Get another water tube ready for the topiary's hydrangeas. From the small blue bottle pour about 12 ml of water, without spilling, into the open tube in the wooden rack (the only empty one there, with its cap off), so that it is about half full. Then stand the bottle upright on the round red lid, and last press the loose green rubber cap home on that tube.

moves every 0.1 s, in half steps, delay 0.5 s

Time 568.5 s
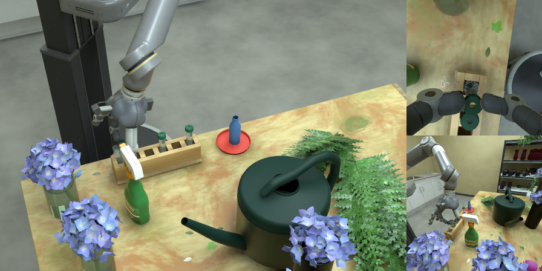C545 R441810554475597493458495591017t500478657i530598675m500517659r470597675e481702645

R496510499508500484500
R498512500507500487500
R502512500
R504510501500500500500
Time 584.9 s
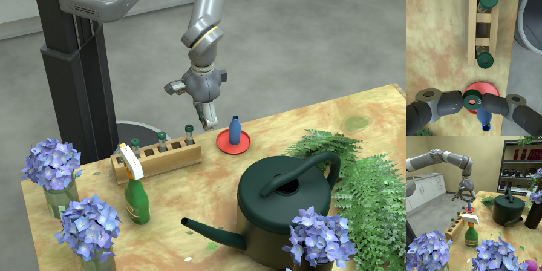C545 R492800568499600503466496594019t500476658i530616664m500518659r470608669e501717662

R429510480500496500500
R442516485
R455520489
R469522490500500502500
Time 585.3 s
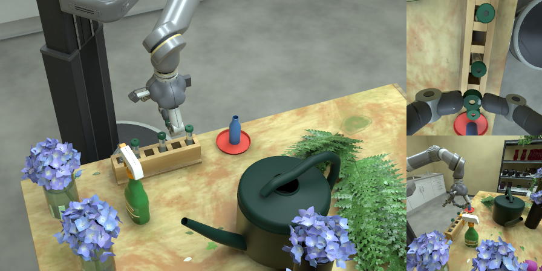C545 R470800563499600504460496591019t500476658i530616664m500518659r470608669e494715653

R481522493
R491516496
hold
hold
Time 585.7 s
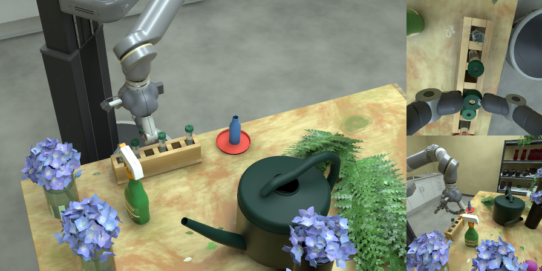C545 R455803559499600505457495590019t500476658i530616664m500518659r470608669e490715645

hold
hold
hold
hold
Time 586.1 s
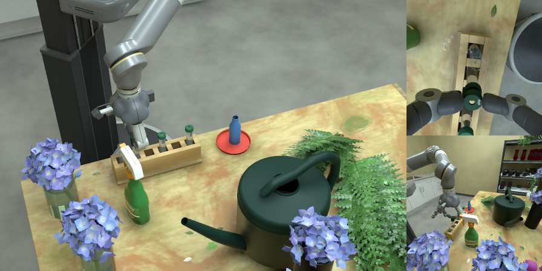C545 R451807557498600505457495590019t500476658i530616664m500518659r470608669e489717643

R501498502
hold
R500500500
hold
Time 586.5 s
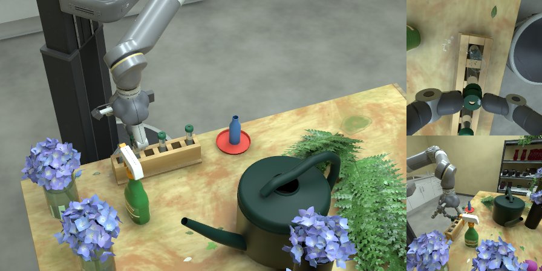C545 R451807557498600504457495590019t500476658i530616664m500518659r470608669e489717643

hold
R500504502
R500508502
R500510500
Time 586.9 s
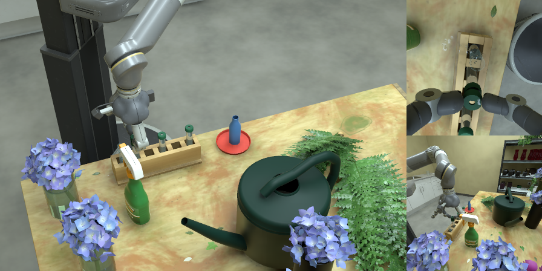C545 R451807557498600504457495590019t500476658i530616664m500518659r470608669e489717644

R500508500
R500508500
R500506500
R500506500
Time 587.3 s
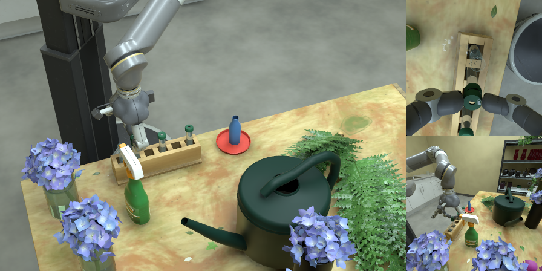C545 R451808557498600504457495590019t500476658i530616664m500518659r470608669e489717644

R500508500
R500508500
R502510500
R502510500
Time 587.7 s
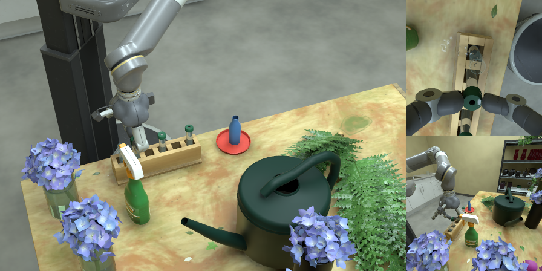C545 R451810557498600504457495590019t500476657i530616664m500518659r470608669e489718643

R500510502
hold
hold
hold
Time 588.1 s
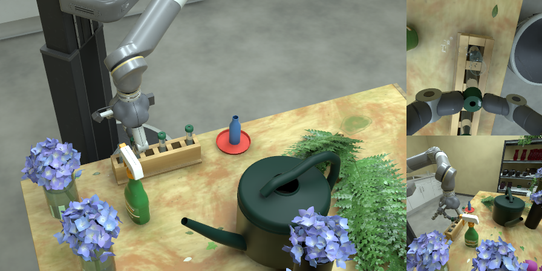C545 R451810557498600504457495590019t500476657i530616664m500519659r470608669e489718643

Rt500504499i500499501m500494499r500499501
Rt500506498i500497502m500490497r500496503
Ri500495504r500492505
Ri500495503
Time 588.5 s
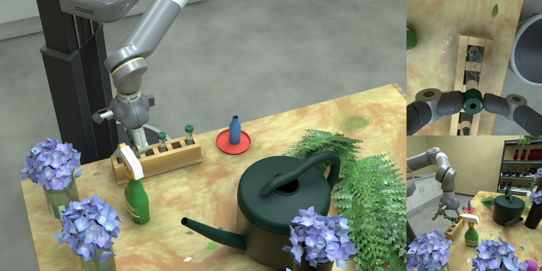C545 R451811557498600504458495590019t500476657i530616664m500519659r470608669e489719643

R500500500i500497502r500495503
R500496500i500498502r500496502
R500490500i500495503
R500484500498500500500i500497502
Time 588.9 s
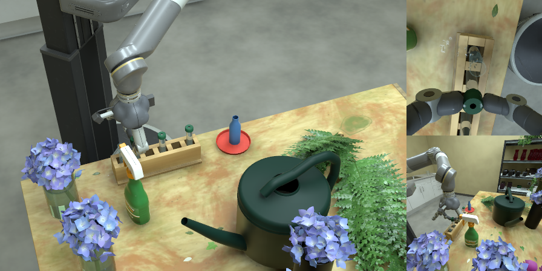C545 R451811557498600504458495590018t500476657i530613667m500518659r470606671e489719643

R492486500491500496500i500500499r500498501
R482492500484500492500
R474498498476500488500
R470500495472500487500
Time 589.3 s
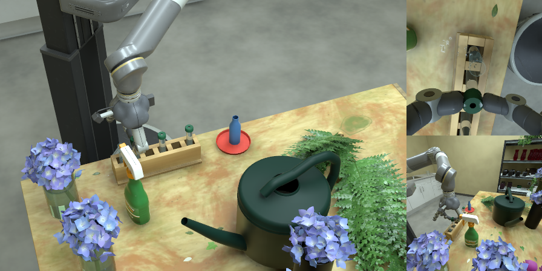C545 R451811557498600505458495590018t500476657i530609669m500518660r470599675e489718643

R470504495474500489500
R475506494476500490500
R483506496481500493500
R488504497489500495500
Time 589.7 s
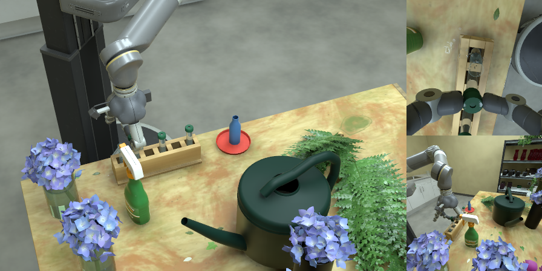C545 R449808557501600498457503590018t500476657i530603674m500518660r470597676e490715645

hold
hold
hold
R500500500
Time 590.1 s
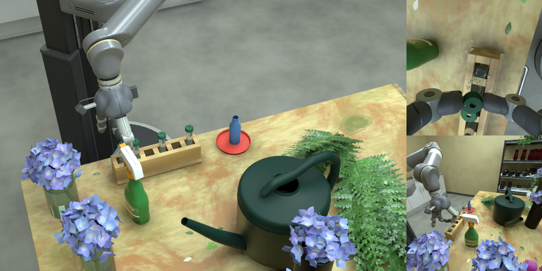C545 R443809555511597478459524588018t500476657i530602674m500518660r470597676e489710648

hold
R500504500
R500508500
R500508500
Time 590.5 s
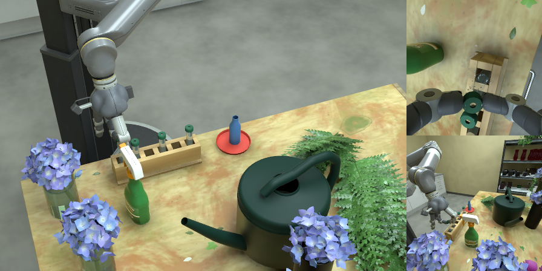C545 R442810555513596473459530586018t500476657i530602674m500518660r470597676e488710648

R500506500
R500504498
R503502497501500502500
R503502497505500503500
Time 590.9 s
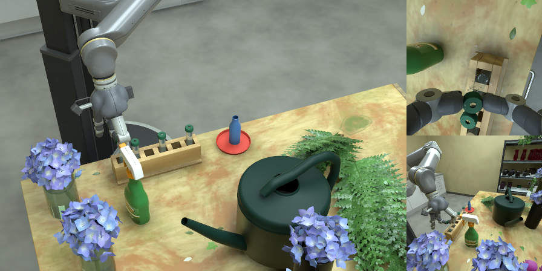C545 R442810555513596474459529586018t500476657i530602674m500518660r470597676e488710647

R501500496507500504500
R499500498
hold
hold
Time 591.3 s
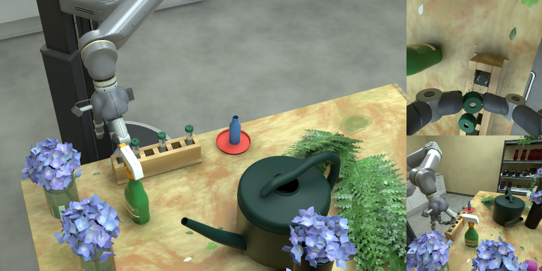C545 R442811554513596474459529586018t500476657i530602674m500518660r470597676e489711647

hold
R502500500506500501500i500506496m500490495r500499500
R502500499511500505500
R503502497515500506500
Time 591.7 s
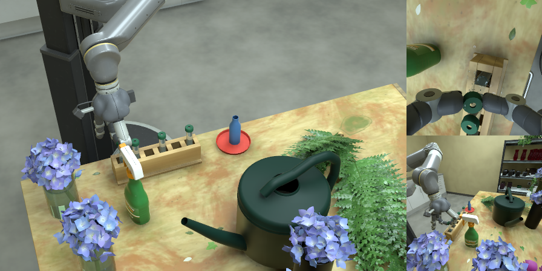C545 R442812554511597477459525587018t500476657i530602674m500518660r470597676e488712646

R500502498515500506500r500499500
R500500500515500508500
R500500500515500508500
R500500498515500506500
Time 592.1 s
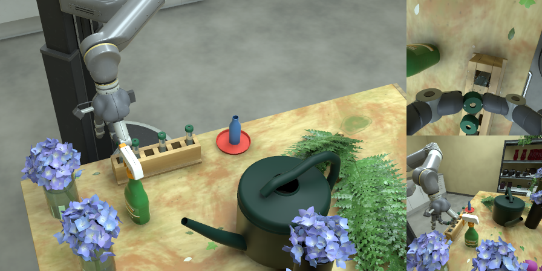C545 R442812554510597480458522588018t500476657i530602674m500518660r470596676e488713645

R500500498513500505500
R500500498513500505500
R502502500513500505500
R500502500513500505500
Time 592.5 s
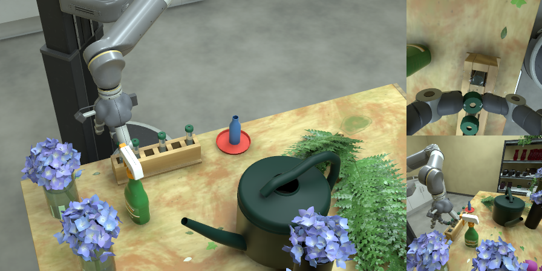C545 R442812554504600491457510590018t500476657i530603673m500518660r470595676e487716642

R499500498511500505500
R500500498507500504500
hold
hold
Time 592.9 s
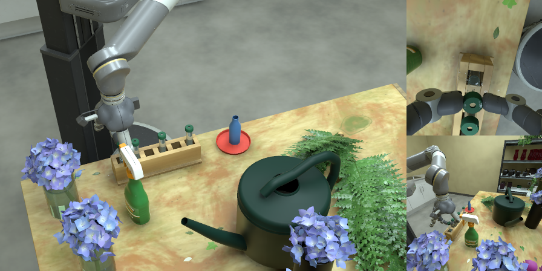C545 R443812554499600502457498590018t500476657i530603673m500518660r470595676e485718638

hold
R500502500
R500504502
R499504504498500500500
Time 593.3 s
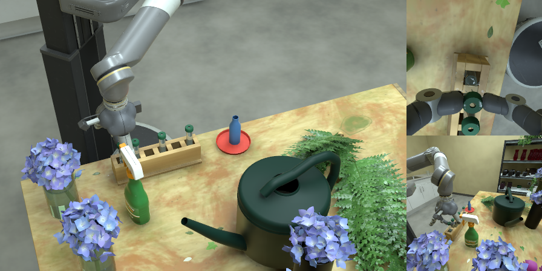C545 R442812554496600509458490590018t500476657i530603673m500518660r470595676e483720636

hold
R498502501498500500500
R498502501497500497500
R500502502
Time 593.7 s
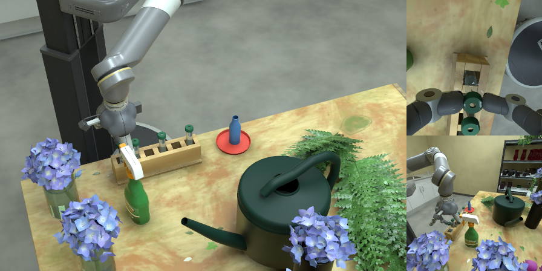C545 R442813554496600509458490590018t500476657i530603673m500518660r470595676e483720636

R500502502500500500500
hold
hold
R500500500t500503499i500503498m500495498
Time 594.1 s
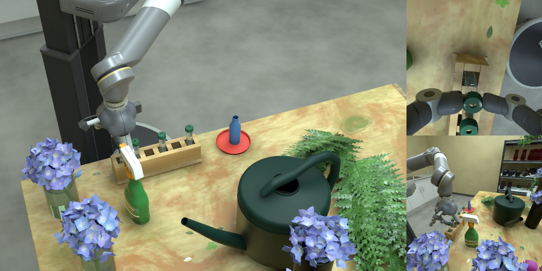C545 R442813554497600507457492590018t500476657i530603673m500518660r470595676e484720637

Rt500500501i500501500m500499500
Rt500498500m500501500
Rt500497500m500502500
Rt500497500i500501500m500502500
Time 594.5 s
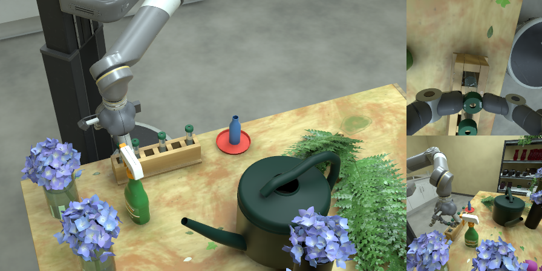C545 R442813554497600507457493590018t500476657i530603673m500518660r470595676e484720637

Rt500498500m500503500r500502499
Ri500503498m500503500r500505497
Rt500501500i500509494r500515492
R500496500i500516489r500517490
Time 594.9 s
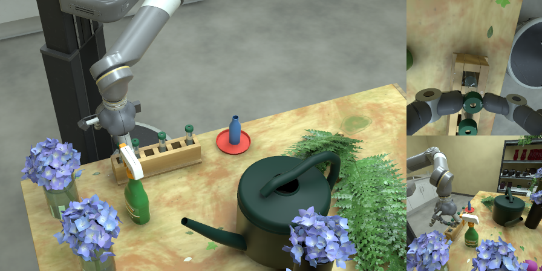C545 R442813554497600507457493590021t500475658i530603674m500520660r470595676e484720637

R500492500498500500500i500512491r500520487
R500486500496500499500i500506495r500515489
R500482502494500499500i500505496r500511492
R502482500493500496500i500507495
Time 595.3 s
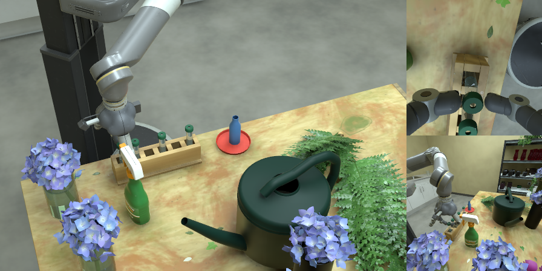C545 R442813554497600507457493590026t500473658i530604673m500523660r470598674e484720637

R502484500493500496500i500506496
R498490500494500499500i500505496
R500496500i500506495
Rr500500499
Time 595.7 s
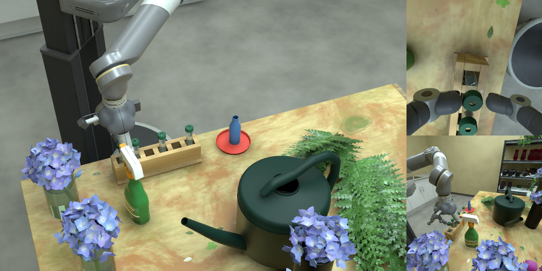C545 R442811554498600505457495590026t500474658i530613667m500523660r470620660e485718638

Ri500505496
Rr500501499
Rt500505500m500495500
hold
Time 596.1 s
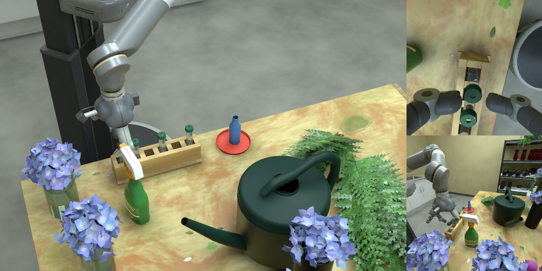C545 R442808554500600500457500590026t500474658i530619662m500523660r470624657e485715640

Rm500495500
Rt500503500m500495500
Rt500503500m500495500
Rt500503500m500495500
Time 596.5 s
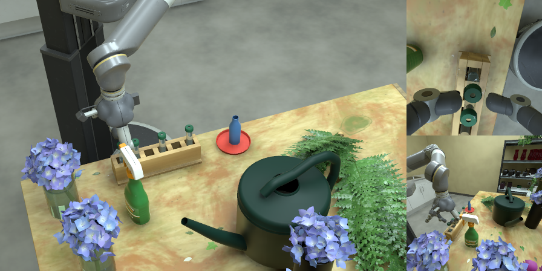C545 R442808554500600500457500590026t500474658i530624658m500523660r470624657e485715640

Rt500504500m500495500
Rt500504500m500495500
Rt500504500m500495500
Rt500504500m500495500
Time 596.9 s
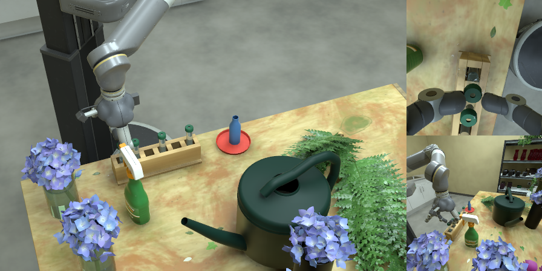C545 R442808554500600500457500590016t500479658i530625657m500518660r470625657e485715640

Rt500505500
Rt500505500
R500502500t500505500
R498506500t500501499i500499501m500497499r500499501
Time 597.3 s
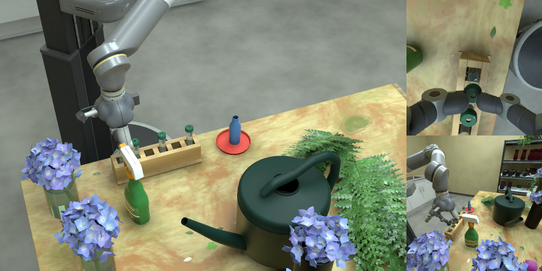C545 R442808554500600500457500590005t500483658i530625657m500511660r470625657e485715640

R498510500t500501498i500496504m500496497r500494505
R500514500t500504497i500494505m500492495r500493506e503512497
R500518500t500510494m500484490r500492506e505516497
R502524500t500515491i500494505m500476484r500492506
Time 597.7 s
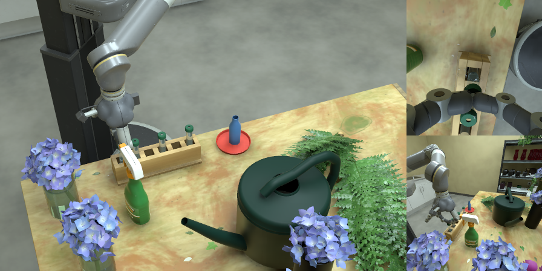C545 R442808554500600500457500590000t500487659i530625657m500508661r470625657e485715640

R501528502i500495504m500476484r500492506
R501532502i500495503r500492505
R501534502i500495503m500477486r500492505
R501536502i500497502m500477487r500492505
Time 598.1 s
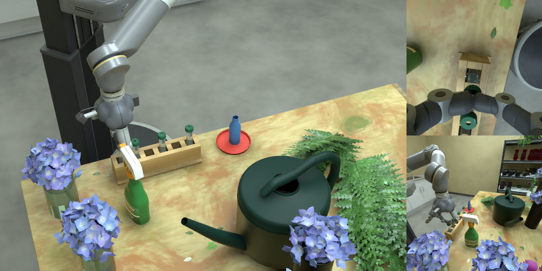C545 R442810554500600500457500590000t500488657i530619662m500507659r470619661e486717640

R501536502i500493504r500492505
Rr500492505
R501536502r500493503
Ri500495503
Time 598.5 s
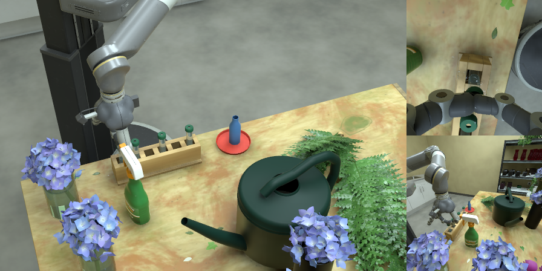C545 R442810554500600499457501590000t500490654i530612668m500506656r470611668e486717639

Ri500495503r500497501
R501522502t500511496i500498501m500481490r500502499
R501498502t500499500i500510493m500497498r500513493
R498478508t500486504i500515490m500515503r500520488
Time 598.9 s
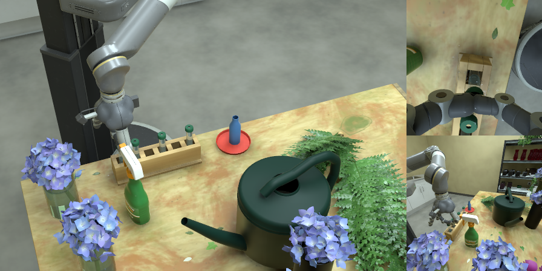C545 R442811554500600499457501590000t500489654i530604672m500506656r470601674e486717639

R494462517t500481504i500520486m500522503r500523485
R489446526i500515489r500517487
R484436533i500510492
R483430535i500505496
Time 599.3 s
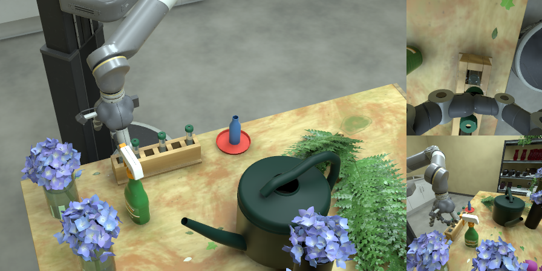C545 R442810554500600499457501590000t500489654i530600675m500505656r470597675e486717640

R483426537t500499500r500503497
R483432535t500500499r500503497
R486442530r500503497e494466523
R491458520r500503497
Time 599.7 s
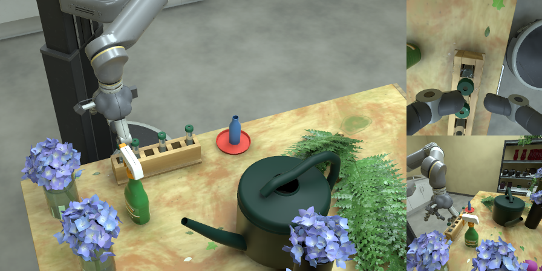C545 R441803558500600500457500591027t500474658i530619661m500524660r470622659e486711643

R495474513r500506495
R496486507
Rr500505496
Rr500503497
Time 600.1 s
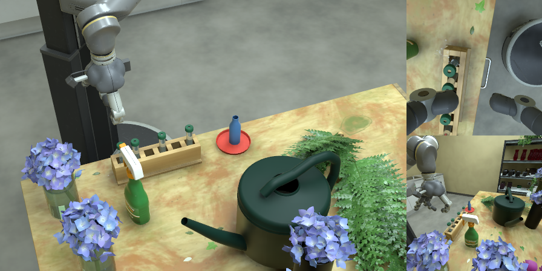C545 R436785566500600499457501591034t500470658i530624657m500528660r470619662e484698652

hold
hold
hold
hold
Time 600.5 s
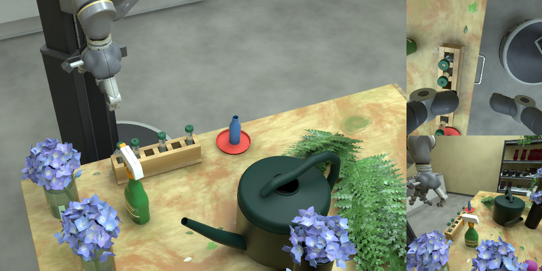C545 R435780569500600500457500590034t500470658i530624657m500528660r470623659e484695654

hold
hold
hold
hold
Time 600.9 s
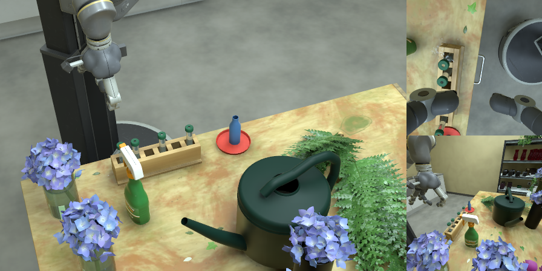C545 R435780569500600500457500590034t500470658i530624657m500528660r470624657e484696654

hold
hold
hold
hold
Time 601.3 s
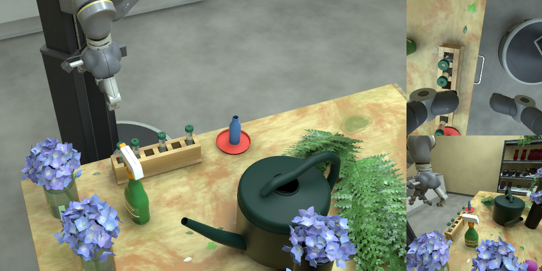C545 R435780569500600500457500590034t500470658i530624657m500528660r470625657e484696654

hold
hold
hold
hold
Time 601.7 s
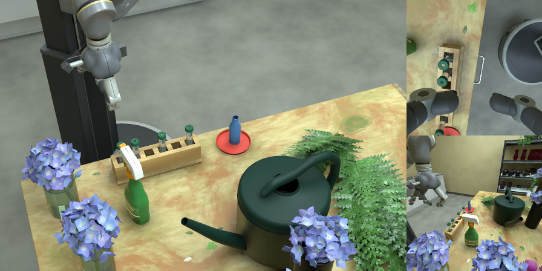C545 R435780569500600500457500590034t500470658i530624657m500528660r470625657e484696654

hold
hold
hold
hold
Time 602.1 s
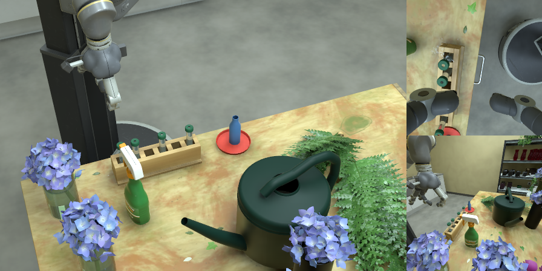C545 R435780569500600500457500590034t500470658i530624657m500528660r470625657e484696654

done
